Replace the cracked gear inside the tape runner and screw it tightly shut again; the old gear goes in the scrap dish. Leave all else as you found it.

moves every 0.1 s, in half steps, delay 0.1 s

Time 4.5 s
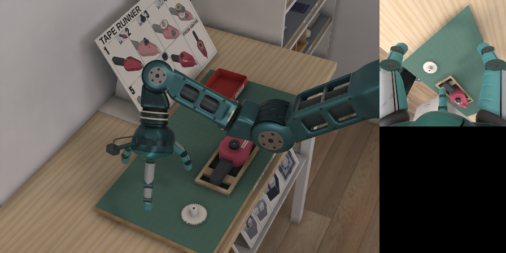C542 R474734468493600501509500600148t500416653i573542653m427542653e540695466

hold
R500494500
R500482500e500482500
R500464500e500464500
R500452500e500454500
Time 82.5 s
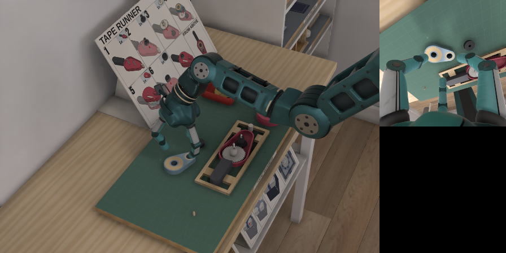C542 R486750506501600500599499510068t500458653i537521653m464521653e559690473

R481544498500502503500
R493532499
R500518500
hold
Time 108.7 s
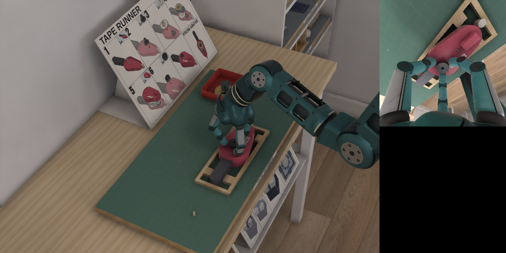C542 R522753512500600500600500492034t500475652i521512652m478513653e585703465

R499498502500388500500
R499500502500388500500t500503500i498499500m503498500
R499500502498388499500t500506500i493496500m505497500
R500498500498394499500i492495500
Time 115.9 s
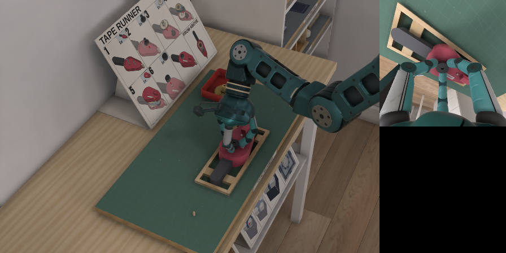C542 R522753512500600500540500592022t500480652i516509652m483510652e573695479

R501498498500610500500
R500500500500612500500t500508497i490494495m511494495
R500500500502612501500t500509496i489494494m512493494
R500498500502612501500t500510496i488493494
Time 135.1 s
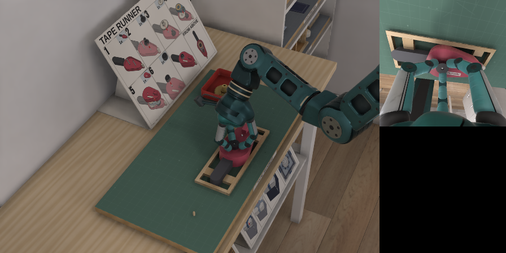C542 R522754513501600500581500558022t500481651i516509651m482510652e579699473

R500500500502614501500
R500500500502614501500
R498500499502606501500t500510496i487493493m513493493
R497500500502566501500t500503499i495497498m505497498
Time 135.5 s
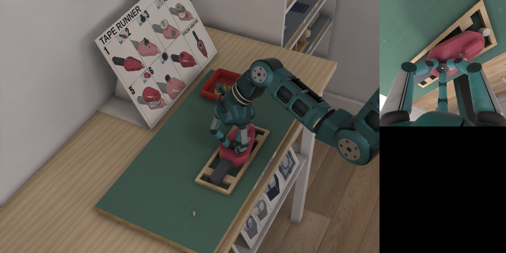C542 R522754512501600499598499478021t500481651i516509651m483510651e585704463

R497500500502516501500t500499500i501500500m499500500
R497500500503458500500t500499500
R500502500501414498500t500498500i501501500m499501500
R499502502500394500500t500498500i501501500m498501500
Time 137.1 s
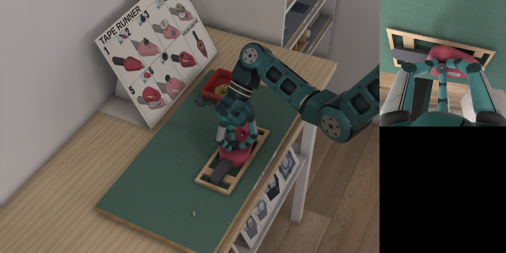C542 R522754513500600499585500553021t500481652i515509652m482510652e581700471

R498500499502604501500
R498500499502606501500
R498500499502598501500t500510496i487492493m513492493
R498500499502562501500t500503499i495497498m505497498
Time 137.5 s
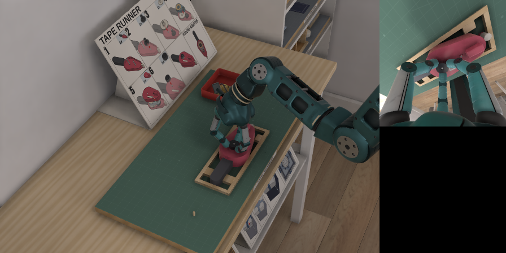C542 R522754512500600499598499478021t500481652i515509652m482510652e586704462

Rt500499500i501500500m499500500
Rt500499500m499501500
Rt500498500i501501500m499501500
Rt500498500i501501500m498501500
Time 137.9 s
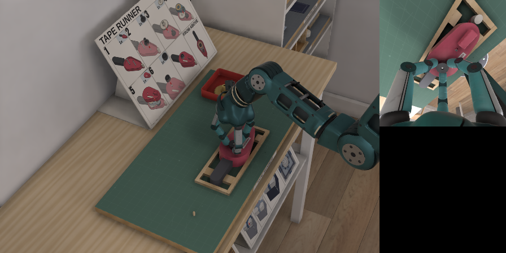C542 R522753512500600499592500461026t500478652i517510652m481511652e586704461

Rt500497500i502501500m498501500
R500500500500494500500t500498500
R500502500501458498500
R500502503501418498500t500501500
R499500502500400500500m501500500
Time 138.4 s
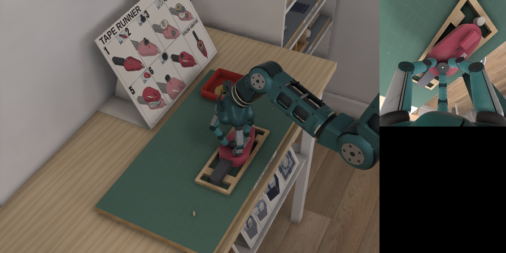C542 R522753512500600500596500474030t500476652i519511652m479512652e586704462

R499500502499396502500
R499500502499396502500
R499500502500396500500t500501501i499499501m501499501
R499500502500396500500t500504501i497498501m503498501
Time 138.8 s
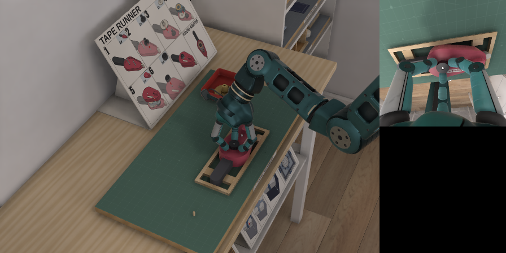C542 R522753512500600500583500556028t500477652i519511652m480512652e579699473

R500500500498404499500i496498500
R500502500498440499500t500501500i495497500m499500500
R500502503498486499500t500506497i493496496m507496496
R502502501501538498500t500511495i487493493m514492493
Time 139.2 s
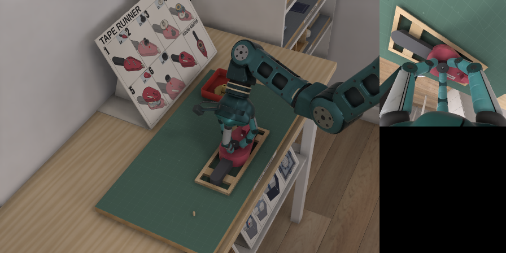C542 R522753512499600500541500591025t500479653i516509653m481511653e573695479

R502502501501578498500t500513494i486492492m516491492
R500502500500596500500t500511495m514492493
R500502500500600500500t500512494i485491491m515491492
R500500500502600501500t500514493i483490490m517490490
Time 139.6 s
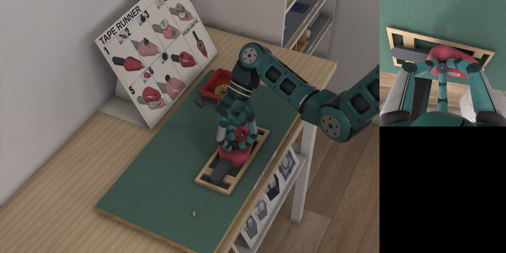C542 R522753513500600500583500555022t500481652i516509652m482510652e580700471

R500500500502598501500m518489490
R500500497502600501500
R498500499502594501500
R498500499502558501500
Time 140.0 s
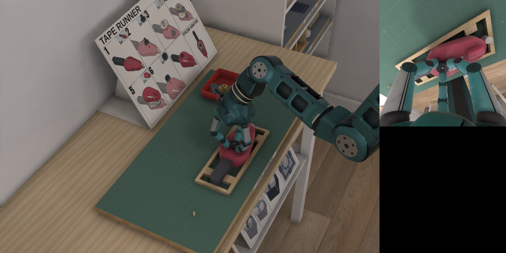C542 R522753512500600500599500486021t500481652i516509652m483510652e586704463

hold
hold
R497500500500502500500
Rt500511495i487493493m514492493
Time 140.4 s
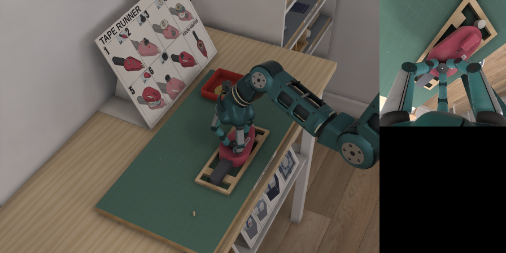C542 R522753513500600500595500470022t500481652i515509652m482510652e586704462

Rt500504499i495497498m505497498
R498500499t500499500i501500500m499500500
Rt500499500
R498500499500500500500t500498500i501501500m499501500
R498490499t500498500i502501500m498501500
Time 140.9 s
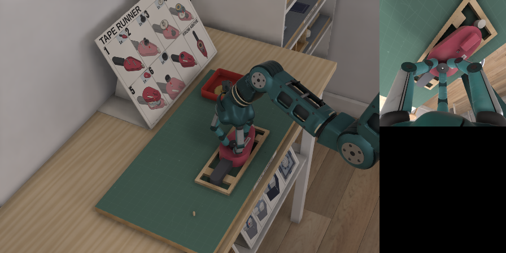C542 R522753512500600500595500470026t500479652i517510652m481511652e586704462

R500478500t500494500i506503500m495503500
R500464500504500501500t500494500i507504500
R502456501510498503500i505503500
R504444498518496506500
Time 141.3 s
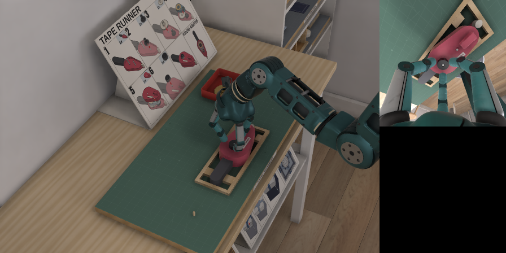C542 R522748512499600502595502470037t500473652i523513652m476514652e586704461

R506436499523494510500
R510430503528494512500
R515428507531494512500
R523430513531492512500
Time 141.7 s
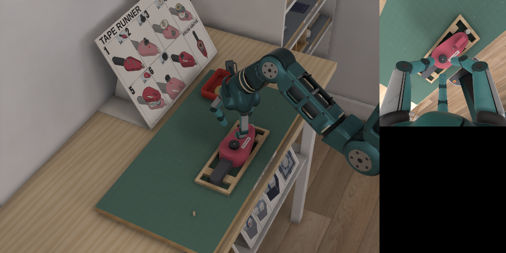C542 R523733513490597521596515475040t500472652i524514652m475514652e591706456

R531438519531492512500
R539450525528494512500
R546464532528494512500
R554480538528492512500
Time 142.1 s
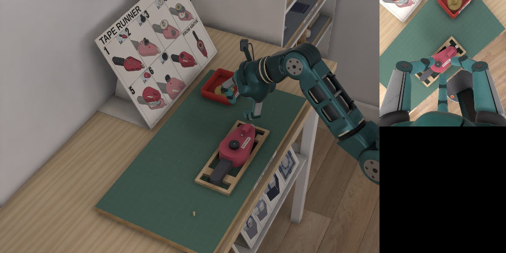C542 R530721518480589541595528485040t500472652i525514652m475514652e599707449

R559492542531492512500
R563500542533494513500
R563504542531494512500
R556504539527494511500
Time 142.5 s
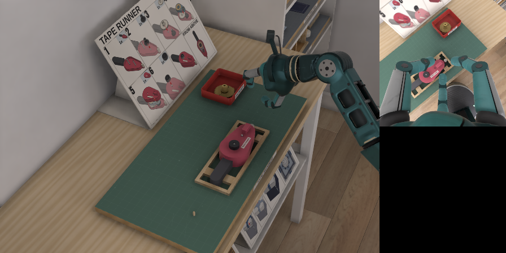C542 R541718527470577556592538497040t500472652i525514652m475514652e605707441

R547502534525494510500
R531500525518496506500
R519500515510498503500
R508500506506500502500
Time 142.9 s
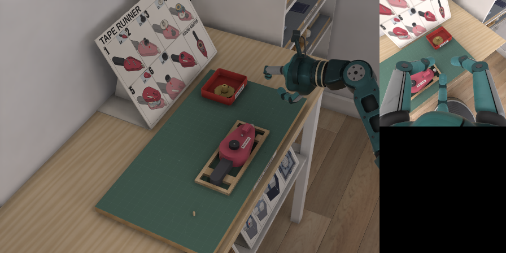C542 R552718534462563568589545508040t500472652i525514652m475514652e605706435

hold
R500500500
hold
hold
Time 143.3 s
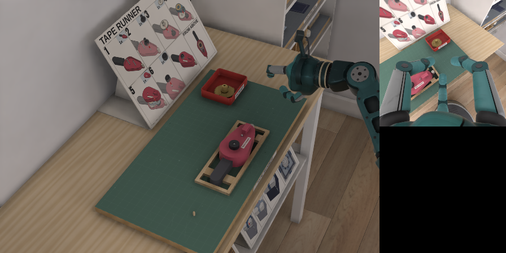C542 R552718535462561569589545509040t500472652i525514652m475514652e605706434

hold
hold
hold
hold
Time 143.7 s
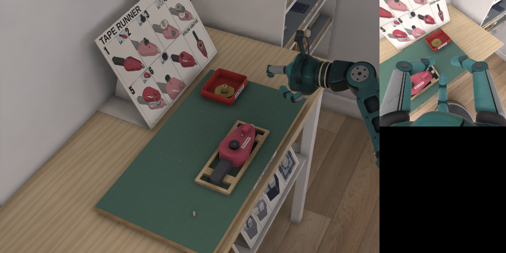C542 R552718535462561569589545509040t500472652i525514652m475514652e605706434

hold
hold
hold
hold
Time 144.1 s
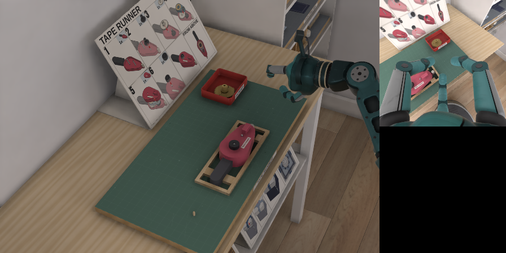C542 R552718535462561569589545509040t500472652i525514652m475514652e605706435

done
